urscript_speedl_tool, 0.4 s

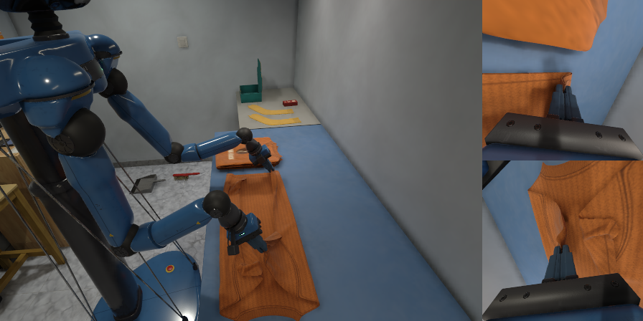R 27 650 514, 53 85 3, -84 53 -4, 4. L 104 701 1010, 53 84 2, 84 -54 4, 4. Base. Camera 1528, -3 54 84, 100 6 0

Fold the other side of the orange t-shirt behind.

speedl(in_tool([0.000, 0.116, 0.017, 0.23, 0.01, 0.02]), a=5) # right
rq_move(239) # right
speedl(in_tool([0.001, -0.056, -0.003, -0.31, -0.01, -0.01]), a=5) # left
rq_move(255) # left
set_base([0.000, 0.000, 0.000])
